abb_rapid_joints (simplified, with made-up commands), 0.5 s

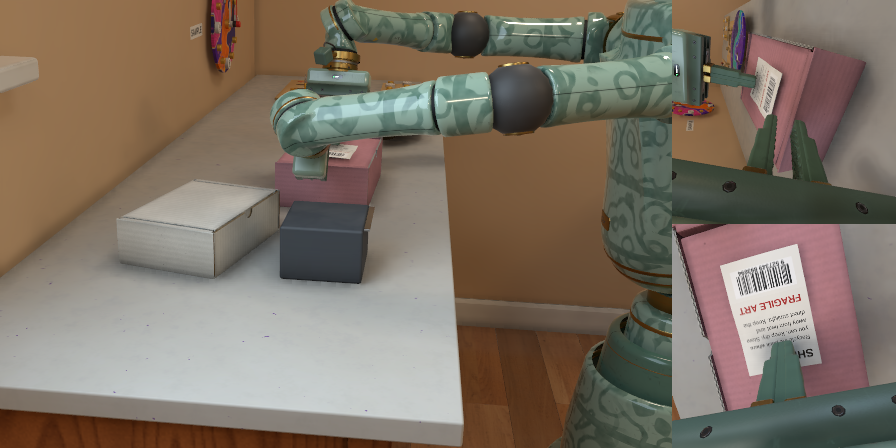R joints 101 10 -80 53 126 -100 -13, 648 -29 941, 3 31 -95, 100 -7 1, 0. L joints 101 30 -105 46 -40 88 -31, 655 139 950, -4 -90 -44, 2 44 -90, 16. Torso joints 232. Base. Camera 525 1459 1285, 7 -94 -32, -100 -9 3
T_ROB_R: MoveAbsJ [101.4,9.6,-80.2,52.6,126.2,-100.2,-12.7], v10, fine, tool0;
T_ROB_R: g_MoveTo 0.0;
T_ROB_L: MoveAbsJ [101.3,29.8,-104.5,45.8,-39.8,87.9,-31.2], v10, fine, tool0;
T_ROB_L: g_MoveTo 16.0;
Set_torso [232.3];
Set_base [0.0,0.0,0.0];

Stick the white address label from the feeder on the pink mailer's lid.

T_ROB_R: MoveAbsJ [101.2,9.5,-80.3,52.3,126.1,-100.2,-12.8], v10, fine, tool0;
T_ROB_L: MoveAbsJ [107.7,29.4,-111.1,48.2,-48.4,86.5,-24.9], v60, fine, tool0;
Set_base [0.1,0.2,0.0];
